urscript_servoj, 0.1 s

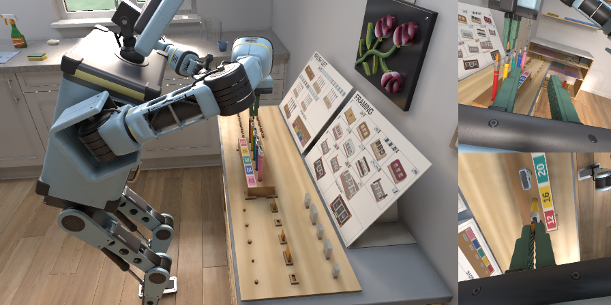R joints 138 11 -97 89 -68 88 -13, 472 9 1055, 0 1 -100, -100 1 0, 5. L joints 75 93 -68 136 14 35 -120, 356 195 1066, 25 -97 4, -97 -25 1, 36. Torso joints 410. Base. Camera 318 -989 1559, 6 83 -55, 100 -9 -2
servoj([2.4092, 0.1870, -1.6916, 1.5460, -1.1911, 1.5307, -0.2345]) # right
rq_move(244) # right
servoj([1.3060, 1.6276, -1.1919, 2.3815, 0.2455, 0.6028, -2.1005]) # left
rq_move(172) # left
set_torso([0.410])
set_base([0.000, 0.000, 0.0000])

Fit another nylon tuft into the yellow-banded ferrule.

servoj([2.4061, 0.1874, -1.6933, 1.5484, -1.1940, 1.5279, -0.2336]) # right
rq_move(255) # right
set_base([0.000, 0.000, 0.0001])
